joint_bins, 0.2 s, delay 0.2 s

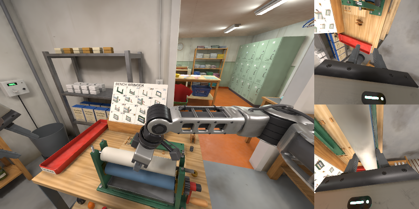R joints 90 19 -88 109 80 -74 15, 393 54 198, 18 31 -93, -96 24 -11, 50. L joints 136 93 -101 135 94 -95 -65, 341 340 330, 48 0 -88, -83 32 -45, 38. Torso joints 469. Base. Head -1 25. Camera 133 -2 536, 91 -2 -42, -2 -100 0

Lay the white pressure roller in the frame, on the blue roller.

125 128 125 128 124 130 128 92 128 128 128 128 128 128 128 89 128 128 128 128 128 128
